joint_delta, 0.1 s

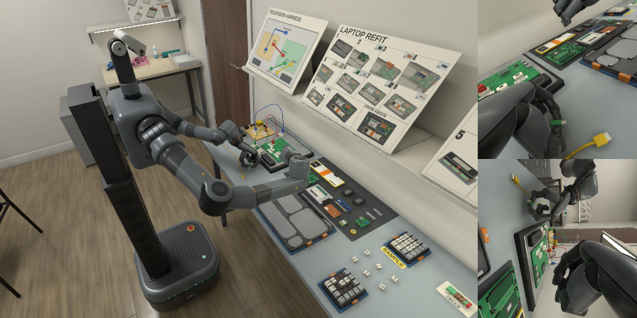R joints 19 70 -33 80 -34 53 33, 604 -300 116, 71 30 -64, -24 95 19, 0, tips 13 47 105, 24 46 107, 6 44 75, -13 40 67. L joints 30 15 -59 104 19 -70 61, 465 -139 14, -21 -29 -93, -94 33 11, 0, tips 17 -34 108, 25 -54 109, 6 -44 66, -13 -41 59. Torso joints 630. Base. Camera -11 -1042 877, 33 71 -62, 89 -46 -6

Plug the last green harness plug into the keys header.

Rt504495502i500504502m500500500r500500500 L544501511491598453454500t501496499i500505497m500499498r500499499 B500500500
